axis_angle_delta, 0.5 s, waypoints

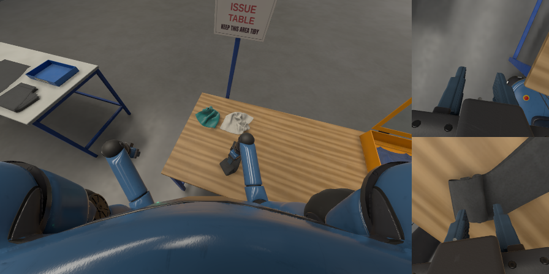R 400 -167 78, -11 15 -98, 57 -80 -19, 38. L 400 403 192, 32 15 -93, -15 -97 -21, 42. Base. Head 0 60. Camera 97 0 898, 50 0 -87, 0 -100 0

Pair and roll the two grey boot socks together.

right position: -2.3 3.4 -0.7; rotation: -0.82 -0.55 -0.14 29.2; gripper: 4.1
left position: 0.0 0.0 0.0
head: 0.1 -0.1
